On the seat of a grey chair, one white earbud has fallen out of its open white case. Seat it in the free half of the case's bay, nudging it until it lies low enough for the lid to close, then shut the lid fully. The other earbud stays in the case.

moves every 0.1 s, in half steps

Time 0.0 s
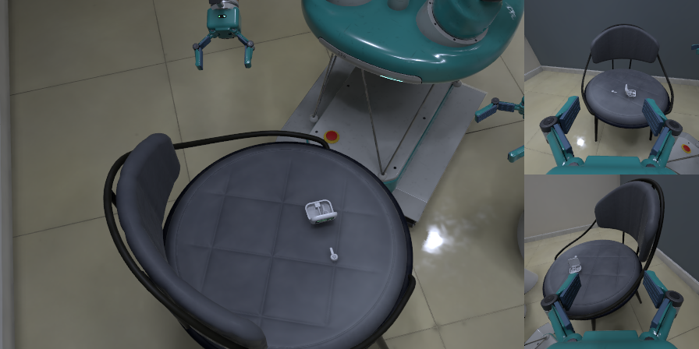C559 R466756478498531405400506504096e464669553 L599748421411522460460504591096e652666463

R500498500 L500498500
R502498498
R505504490502496498500
R512514477507492493500
R522526462511486489500
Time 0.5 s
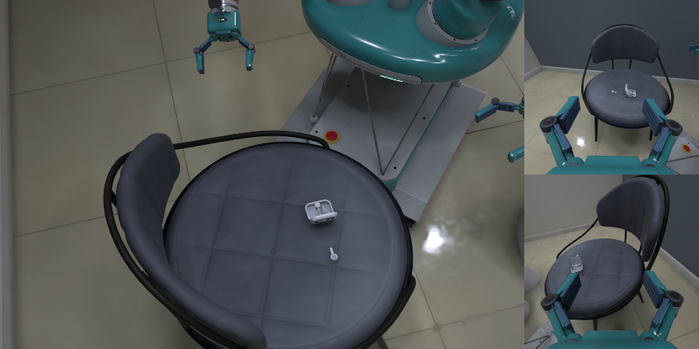C559 R467758475502533406400508501096e464669551 L599748421411522460460504591096e652666462

R532538447515482487500
R539548436522480486500
R548554424528478485500
R557558417531480487500
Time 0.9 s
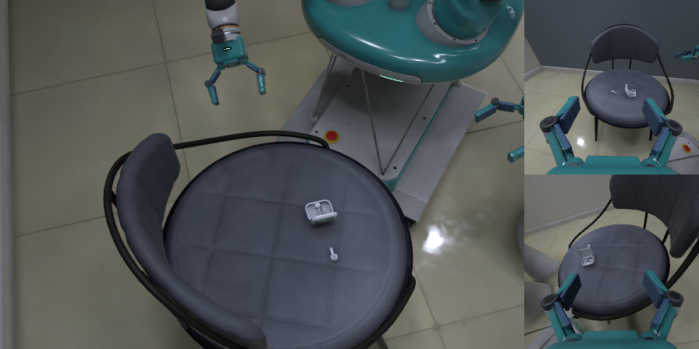C559 R476768461520546413403520488096e463674537 L599748421411522460460504591096e652666463

R561562412535482491500
R566562408536484498500
R570558405538488504500
R574552403535494508500
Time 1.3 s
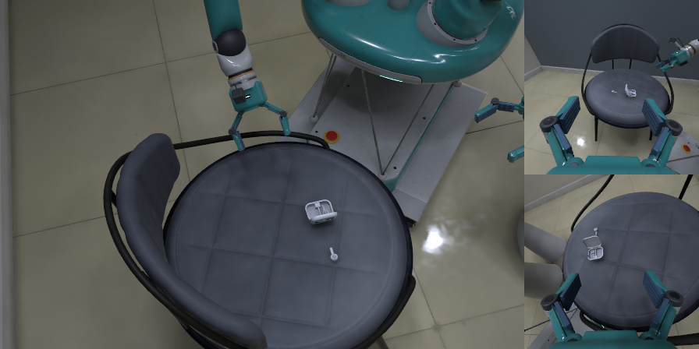C559 R490782441531566432405527483096e471680515 L599748421411522460459504591096e652666463

R576544403533502513500
R576536407526506519500
R575524413520508522500
R573514419514512522500
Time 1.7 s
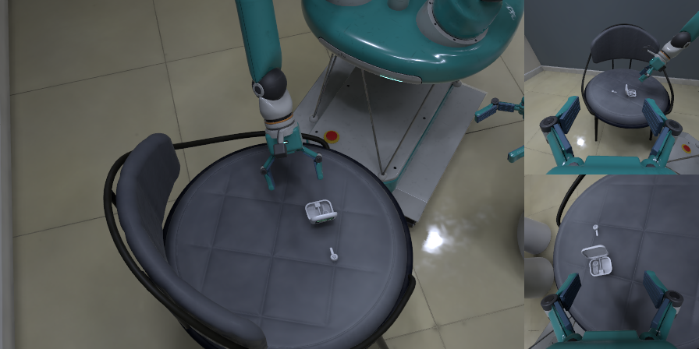C559 R507791421520582447402517491096e489686495 L599749420411522460459504591096e652666463

R568504426508514521500
R563498436502512518500
R554492447498512516500
R542492460497510512500
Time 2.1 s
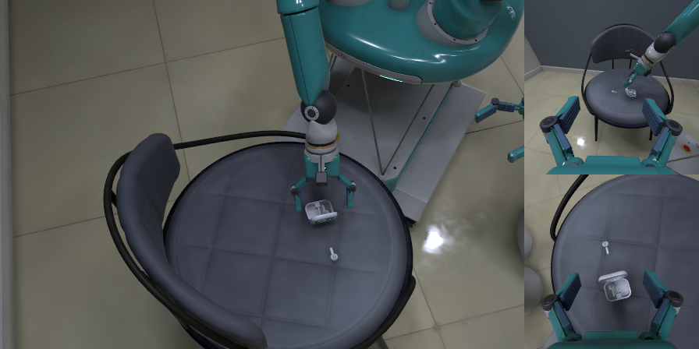C559 R521792407503586449400504500096e507690485 L599749420411522460459504591096e652666463

R531492475497506508500
R517494488497504506500
hold
hold
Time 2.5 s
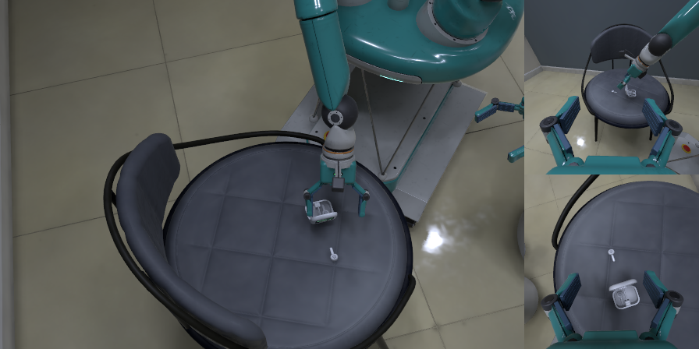C559 R525792403497585447400499504096e513691483 L599748421411522460460504591096e652666462

hold
hold
hold
R500496500
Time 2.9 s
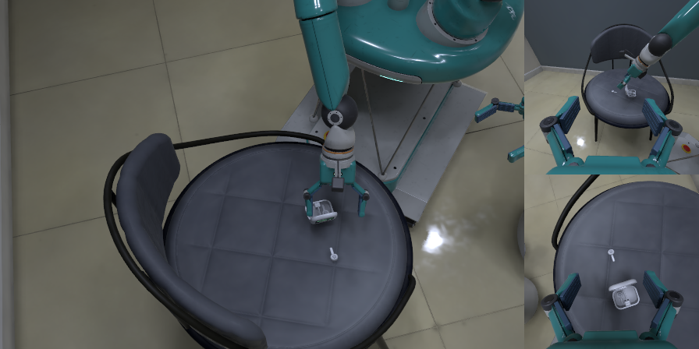C559 R525792403498585447400500504096e513691483 L599748421411522460460504591096e652666462

R500494500
hold
hold
R500522480500500500460
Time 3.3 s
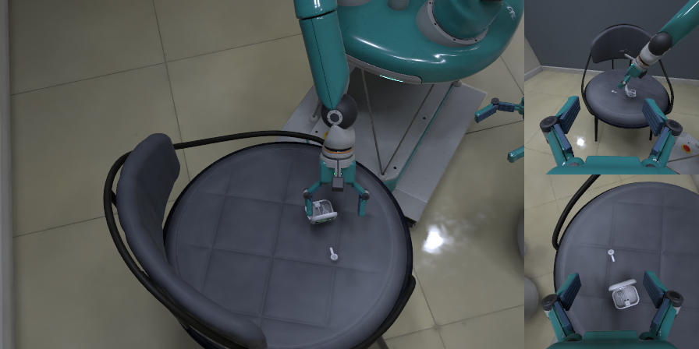C559 R525791403498585447400500504096e513691483 L599748421411522460460504591096e652666462

R498546460500500498460
R497562447500498498460
R498562441498498500460
R499556454498500500460
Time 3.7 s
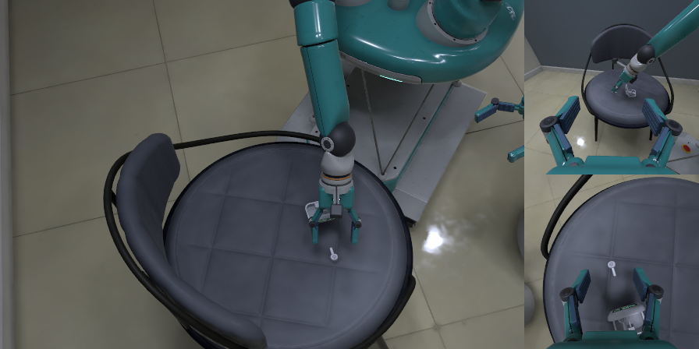C559 R525804393499585447400501503063e515707478 L599748421411522460460504591096e652666463

R499542468498500500467
R500524482
R499512492
R498504496
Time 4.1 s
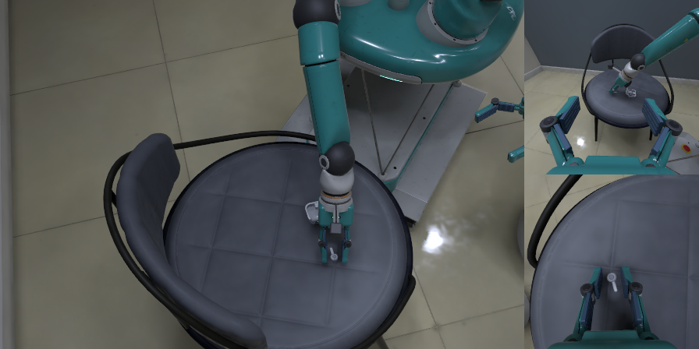C559 R524810388499585447400501503030e516717476 L599749421411522460460504591096e652666462

hold
hold
hold
R500496500500500500484
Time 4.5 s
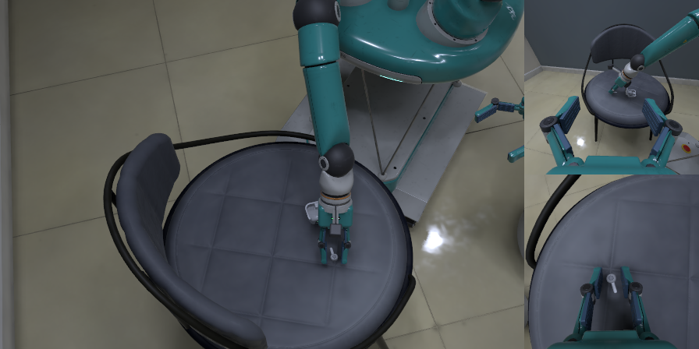C559 R524811388499585447400501503030e517718476 L599748421411522460460504591096e652666462

hold
hold
hold
hold
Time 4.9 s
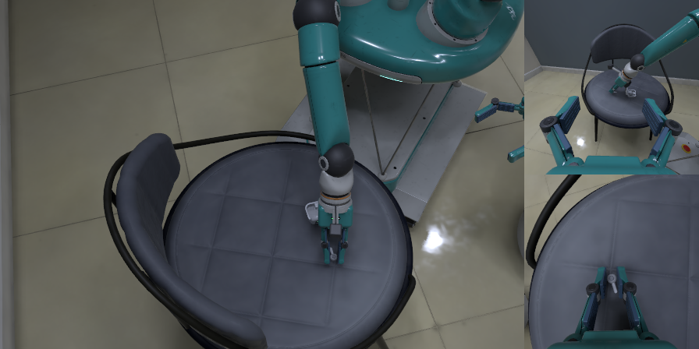C559 R524811388499585447400501503017e517718476 L599749420411522460460504591096e652666462

hold
R500486502
R499464506500500500497
R497438514498500502500
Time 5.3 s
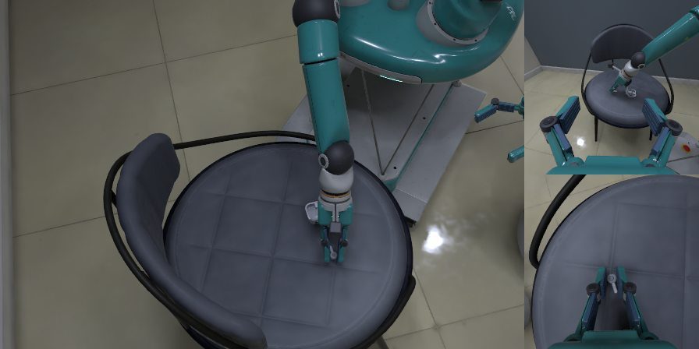C559 R524808389499585447400501503016e516715476 L599749420411522460460504591096e652666462

R492418521496500502500
R489424531496500500500
R484452539494500499500
R481474544494500501500
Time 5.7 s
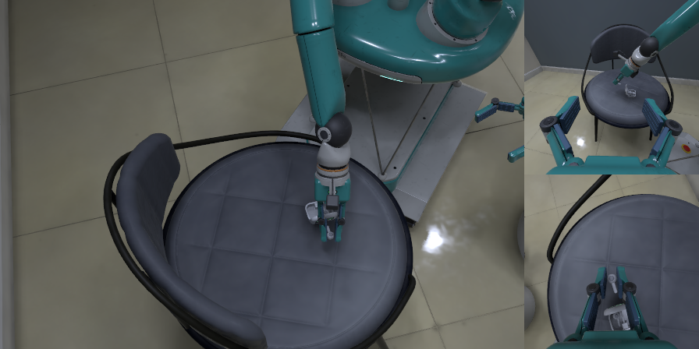C559 R522794394498583444400500503016e512698481 L599748421411522460460504591096e652666462

R481480546494502501500
R483484545494502499500
R483496547494500499500
R481504546494500499500
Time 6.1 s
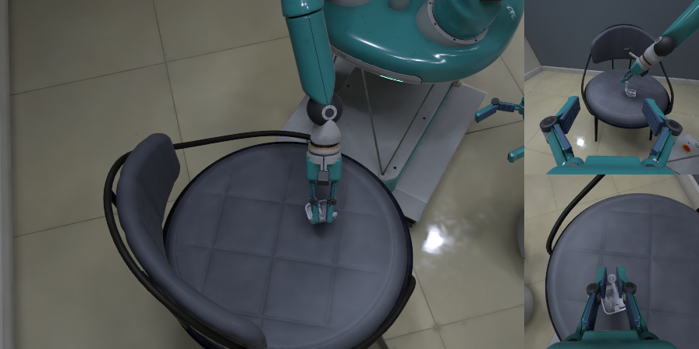C559 R518791405498580440400500504016e506690485 L599748421411522460460504591096e652666462

R483504545494500499500
R486502539494500501500
R489504531
R492504519498500500500
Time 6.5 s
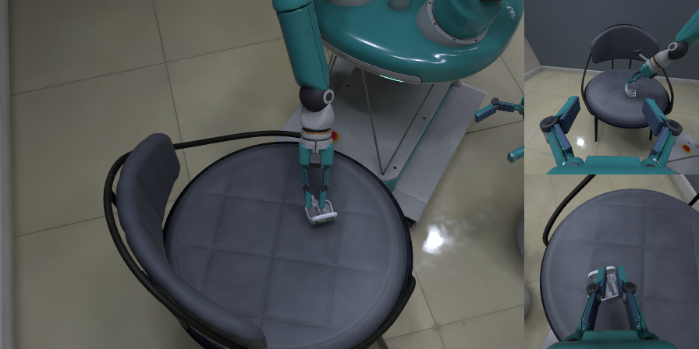C559 R514792413498577436400500503016e502687488 L599748421411522460460504591096e652666462

R495500512
R497498506
hold
hold
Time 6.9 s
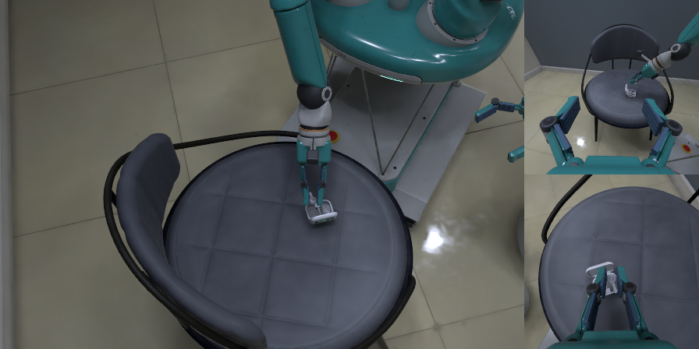C559 R514793415498577436400500504016e501687488 L599748421411522460460504591096e652666462

R504520500
R506544501
R506552501
R504544498
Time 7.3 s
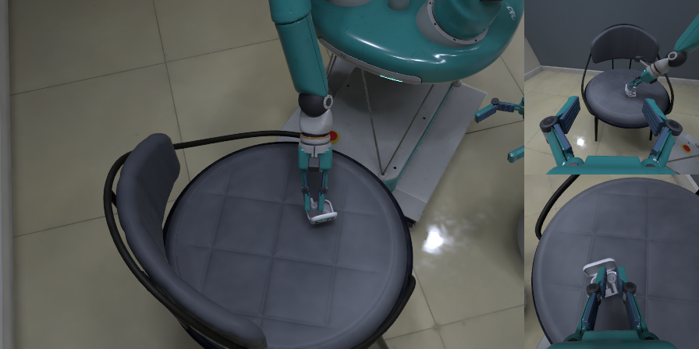C559 R515801415498577436400500504016e501693485 L599749420411522460460504591096e652666462

R502532500498500500500
R500522502
R500512500
R500506500500500500505
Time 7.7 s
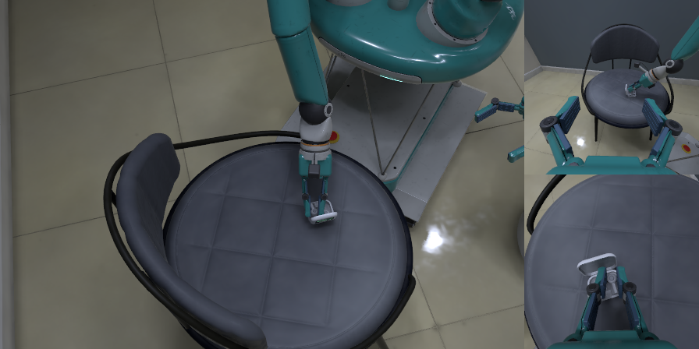C559 R515806415498576436400500504016e501699483 L599748421411522460460504591096e652666462

hold
hold
hold
R502494500
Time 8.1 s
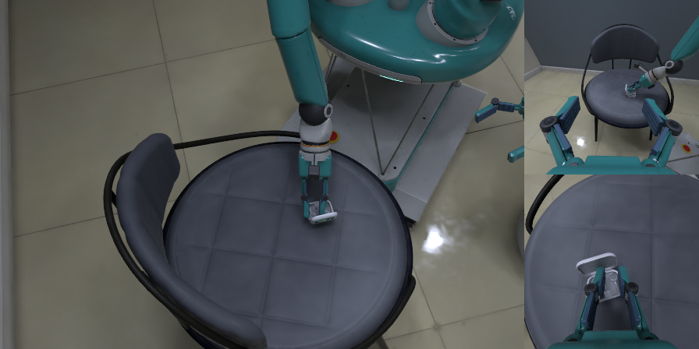C559 R515807415498576436400500504021e501699483 L599748421411522460460504591096e652666462

R502478502
R500460502
R498446502
R498444502
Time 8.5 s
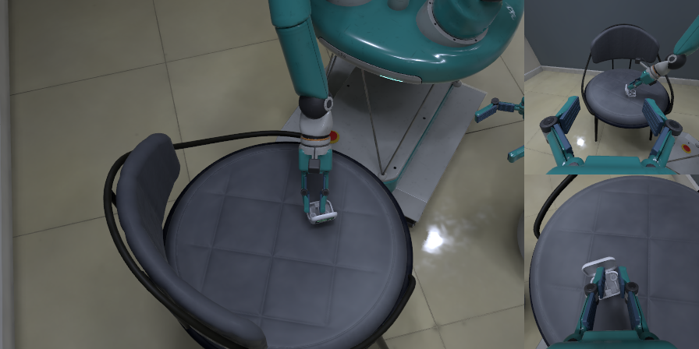C559 R515800415498576436400500504021e501693486 L599748421411522460460504591096e652666462

R500454502
R502470502
R500484500
hold
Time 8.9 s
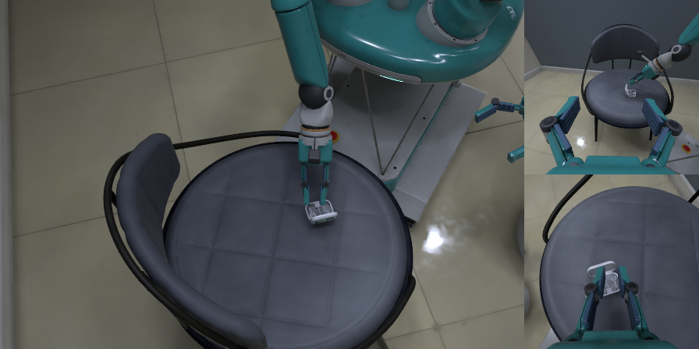C559 R515793415498576436400500504021e501687488 L599749421411522460460504591096e652666462

hold
R508496483500490500500
R518496466498480500500
R523498456498474500500
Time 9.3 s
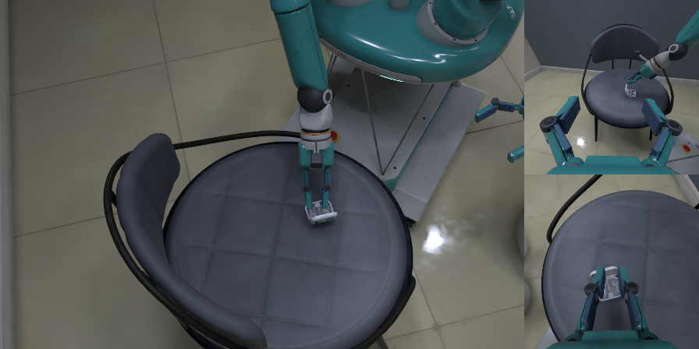C559 R516793412501576435400500499021e501689487 L599748421411522460460504591096e652666462

R525500454498472500500
R522508462498476500500
R515520473498482500500
R507528489498490500500
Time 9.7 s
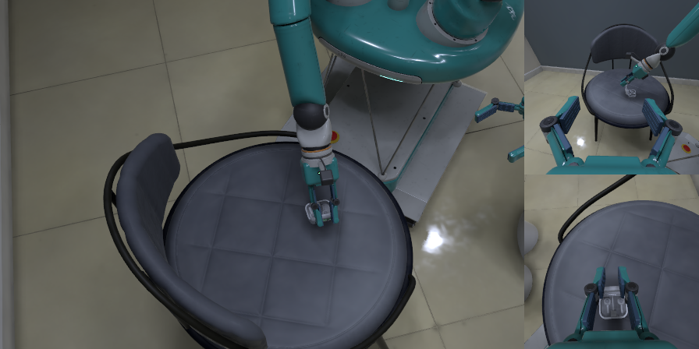C559 R521795403514576436402500479021e502695484 L599748421411522460460504591096e652666462

R502528504
R498514516
R496498520
R494490519
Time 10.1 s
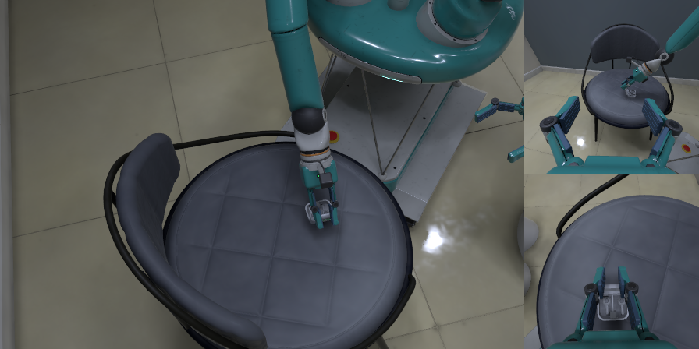C559 R520799405515575436403500477021e501697484 L599748421411522460460504591096e652666462

R496490520
R496492522
R496492524
R493496525
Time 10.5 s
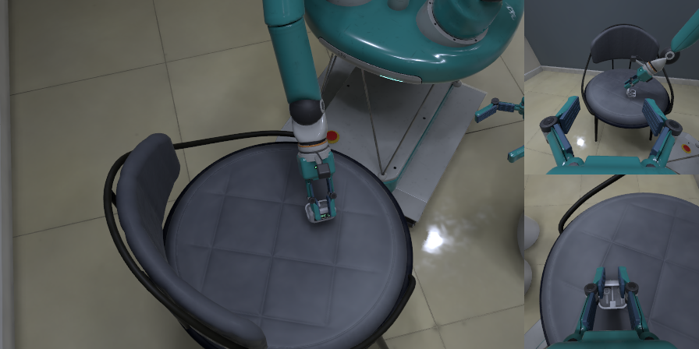C559 R519798410515575436403500477021e499694486 L599749420411522460460504591096e652666462

R493500529
R493508531
R493516531
R493522527
